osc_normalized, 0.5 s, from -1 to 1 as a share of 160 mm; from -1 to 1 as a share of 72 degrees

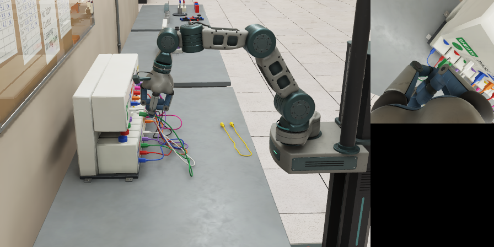R 622 182 219, 24 -3 -97, -9 -100 1, 0, tips 0 5 148, -23 0 93, 0 20 156, 16 0 122. Base. Camera 565 1698 789, -3 -93 -37, -100 4 -1

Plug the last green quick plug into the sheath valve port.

[0.102, -0.006, -0.031, 0.003, 0.001, -0.005, 1.00, 0.000, 0.000, 0.000, 0.000, 0.000, 0.000, 0.000, 0.000, 0.000, 0.000, 0.000, 0.000, 0.000, 0.000, 0.000]
